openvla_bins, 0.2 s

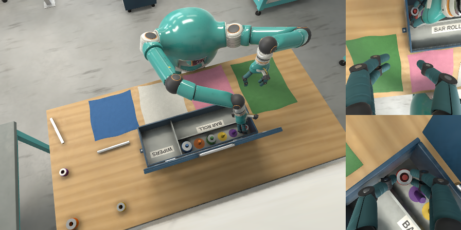R 390 63 1191, 40 54 74, -32 84 -44, 27, tips 0 -22 145, 12 22 146, -12 22 146. L 408 -161 1109, 5 55 83, -99 12 -2, 58, tips 0 38 145, 12 -37 147, -12 -37 147. Base. Camera 1180, -2 -39 -92

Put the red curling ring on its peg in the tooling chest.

128 130 133 128 128 127 24 128 128 128 128 128 128 128 128 128 128 128 128 128 128 128 116 128 128 128 128 128 128 128 128 128 128 128 128
